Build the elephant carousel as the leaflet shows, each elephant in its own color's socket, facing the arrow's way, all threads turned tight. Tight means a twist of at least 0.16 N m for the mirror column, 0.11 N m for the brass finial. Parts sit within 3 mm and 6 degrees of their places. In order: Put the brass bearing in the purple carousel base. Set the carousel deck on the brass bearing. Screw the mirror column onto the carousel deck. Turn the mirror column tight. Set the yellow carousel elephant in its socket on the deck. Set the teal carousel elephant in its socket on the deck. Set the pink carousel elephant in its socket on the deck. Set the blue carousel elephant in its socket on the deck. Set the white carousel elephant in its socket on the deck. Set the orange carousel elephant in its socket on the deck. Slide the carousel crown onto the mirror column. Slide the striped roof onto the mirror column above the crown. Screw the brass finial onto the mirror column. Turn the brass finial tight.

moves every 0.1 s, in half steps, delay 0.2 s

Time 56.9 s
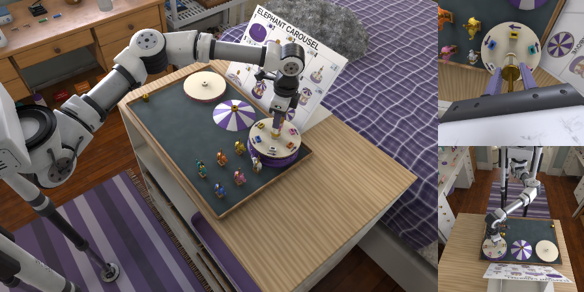C553 R545682410500600500541500591035e454622416

R501500501500506500490
R501500501500538500500
R501500501500572500500
R501500501500590500500
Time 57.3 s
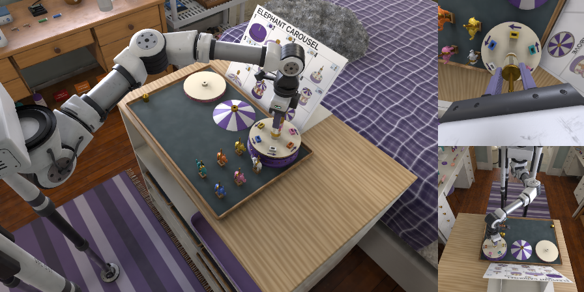C553 R545682410500600500542500591035e454622416

R501500501500594500500
R500500500500596500500
R500500500500596500500
R500500500500594500500
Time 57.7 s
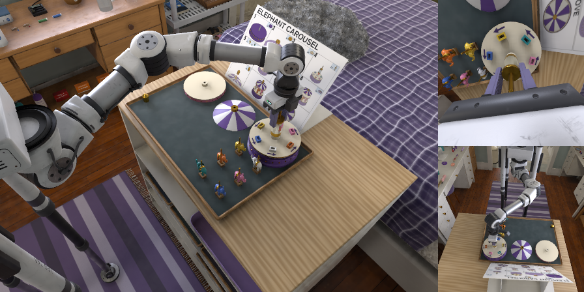C553 R545682410500600500586500552035e454623416

R500500500500590500500
R500500500500578500500
R500500500500564500500
R500500500500548500500
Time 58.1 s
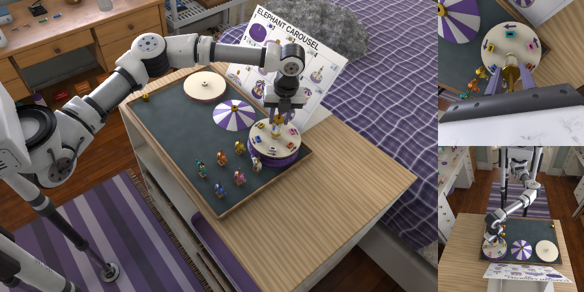C553 R545682410500600500599500486035e454625417

R499500499500536500500
R500500500500526500500
R500500500500518500500
R499500499500512500500
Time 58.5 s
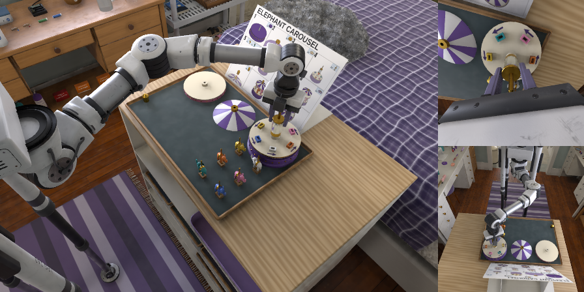C553 R545682410500600500588500453035e454626417

R499500499
hold
hold
R499500499500506500521
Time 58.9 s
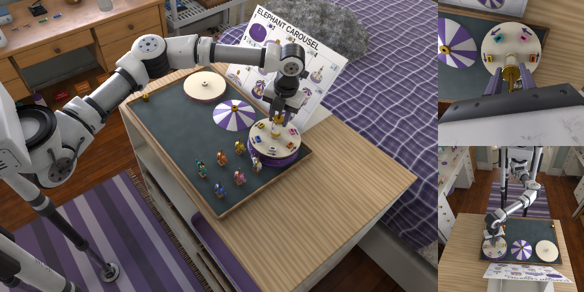C553 R545682410500600500585500447035e454626417

hold
hold
hold
hold
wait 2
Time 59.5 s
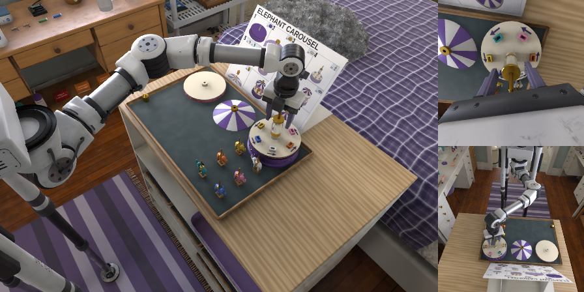C553 R545682410500600500584500446056e454626417

hold
R501484501
R501464501
R500436500
R499418499500500500491
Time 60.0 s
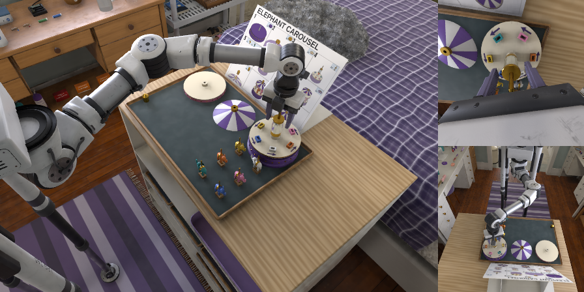C553 R545681410500600500584500445056e454626417

R491412498
R478422494504498498483
R447460490514492494500
R418500480524486489479
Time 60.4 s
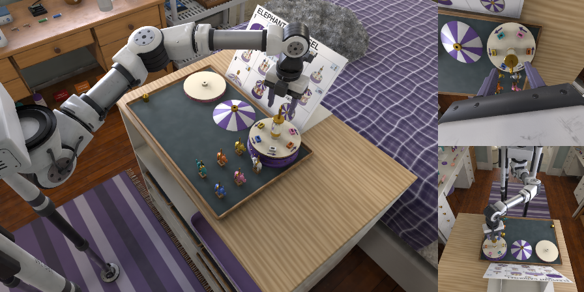C553 R544665410501600500583500445056e454618415

R404528478528484487500e406476544
R407540477531484487495e420504541
R424556482529484486500e441516532
R443572489526484486500e463514520
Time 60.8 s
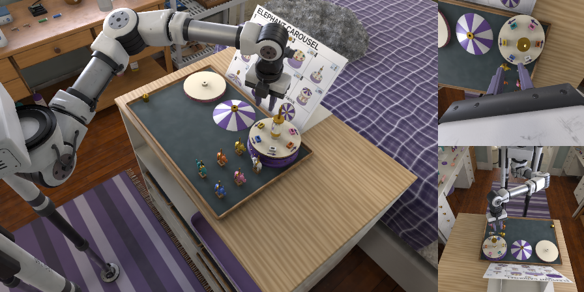C553 R529662406507598516588501452029e438610422

R464584495519488488500
R481584497512492492500
R493570499
R499550499
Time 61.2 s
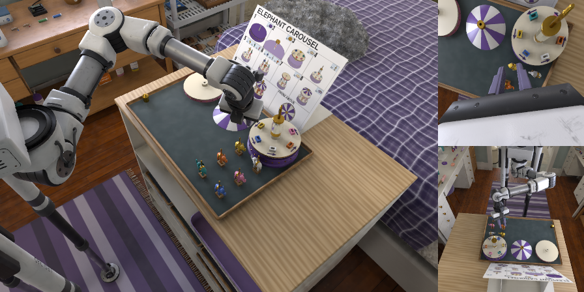C553 R516677404514592535593500462024e429614427

R500524500
hold
hold
R500508500
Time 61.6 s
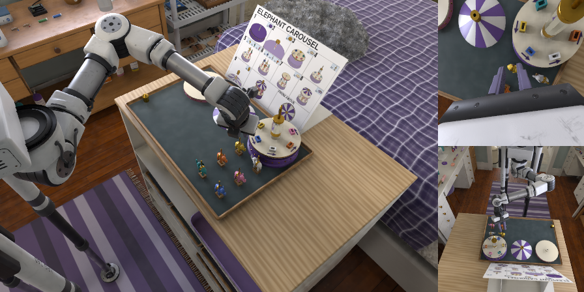C553 R516688404515591538593500464024e431618427

R500518500501500499500
R500530500
R499536501
R499530501
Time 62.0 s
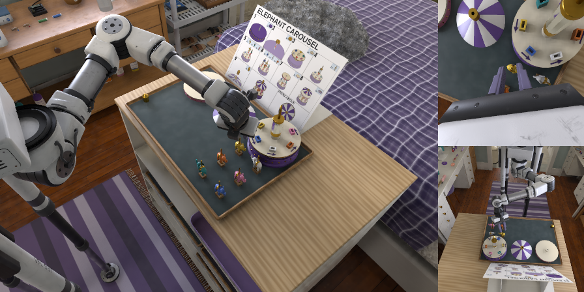C553 R516690404515591538593500464024e431619428

R500522500
hold
R500504500
hold
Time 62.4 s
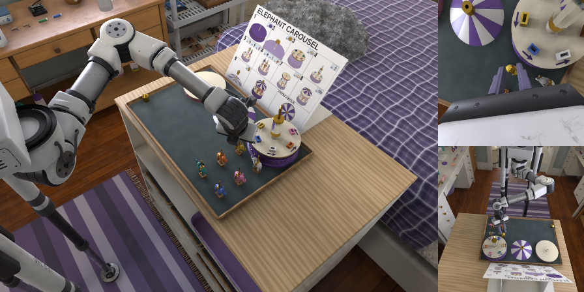C553 R516696404515591538593500464024e432622428

hold
R500500500500500500475
hold
hold
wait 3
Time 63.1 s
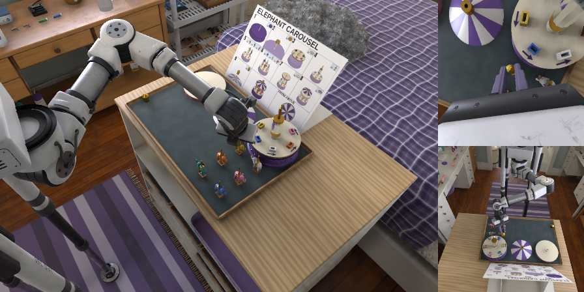C553 R516696404515591538593500464009e432622428

R500490500
R500474500
R503456503500504500500
R506440505500512500500
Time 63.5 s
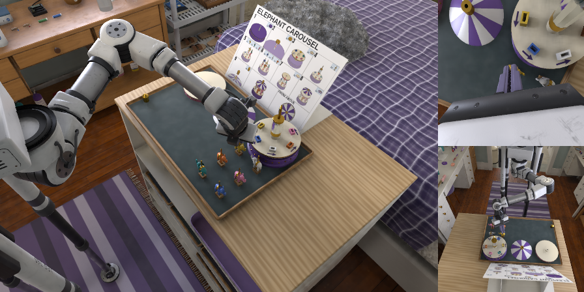C553 R516696404515591538593500464003e432622428

R509440508500522500500
R512456508500532500500
R513470509500538500500
R515476511500540500500
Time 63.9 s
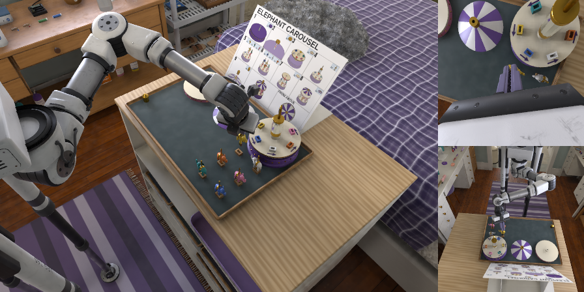C553 R517685405519591537590500456003e428617428

R516478512500538500500
R518482513500538500500
R519484515500538500500
R519486515500540500500
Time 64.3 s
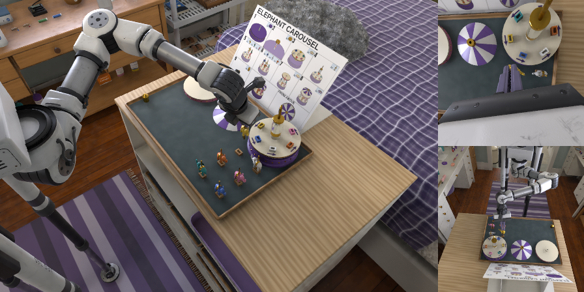C553 R520679407528591530574500432003e423616429

R519486515501540499500
R519490518500538497500
R519492518499538499500
R519492518500540500500
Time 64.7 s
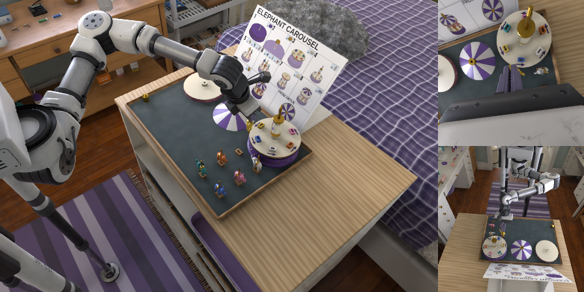C553 R524676410535591521551501414003e419618431

R519492518500540500500
R521494516500538500500
R519494518500538500500
R518494516501538499500
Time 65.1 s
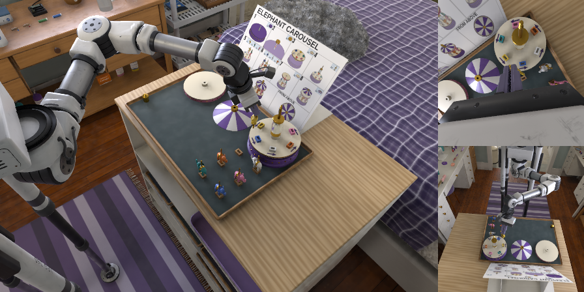C553 R528674414540591510524500403003e417623432

R519496518501540499500
R521498519500540500500
R519508518500532500500
R515522513500520500500
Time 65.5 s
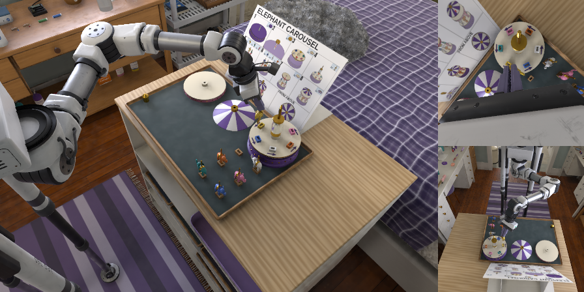C553 R532673417542591499496500400003e418627433

R508524510500510500500
R502512504
R500502500
hold
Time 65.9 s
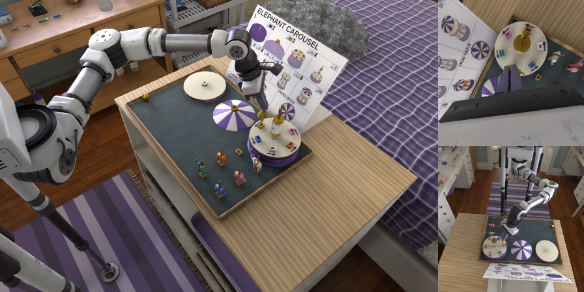C553 R535676420540591491479500402003e421632433

hold
R500508500500502500509
R500516500
R500516500
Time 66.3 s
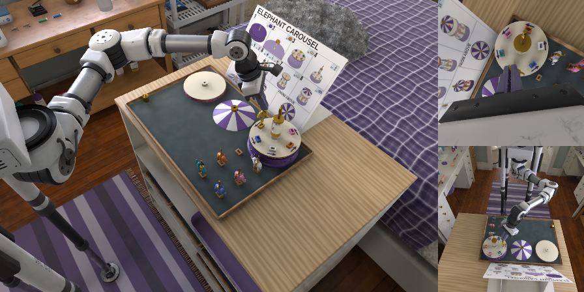C553 R535676420541591491479500402003e421632433

R499514499
R499512499
R500510500501500501509
R501510501
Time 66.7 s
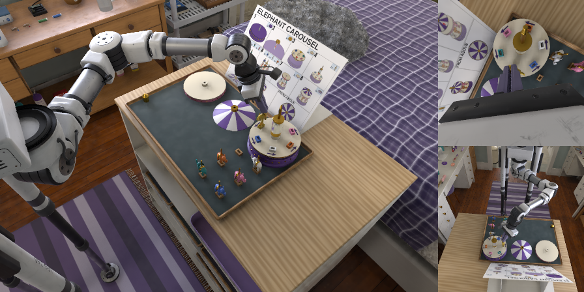C553 R535680420541591491478500402004e421634433

R500508500500500500509
R500508500
R500506500
hold
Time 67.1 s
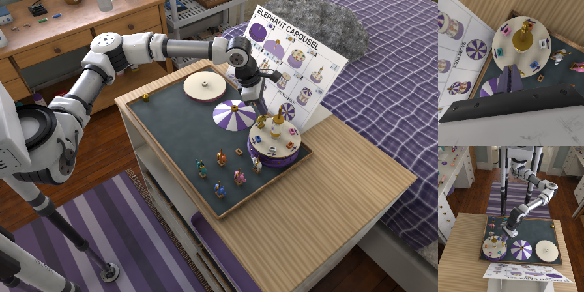C553 R535682420540591491478500402004e421635433

hold
hold
R500500500500500500510
R500500500500500500508
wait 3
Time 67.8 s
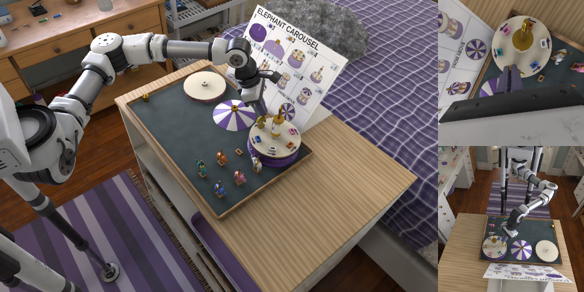C553 R535682420540591491478500402004e421635433

hold
hold
hold
hold
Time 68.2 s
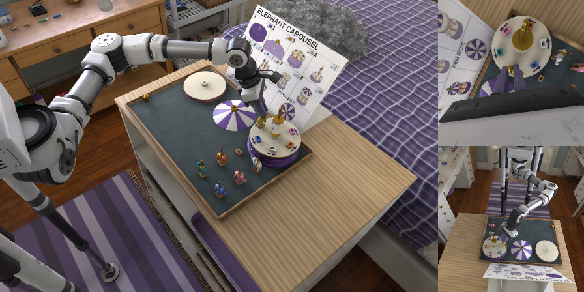C553 R535682420540591491478500402012e421635433

R500486500
R497468497
R481456485500502500500
R462458468500506503503
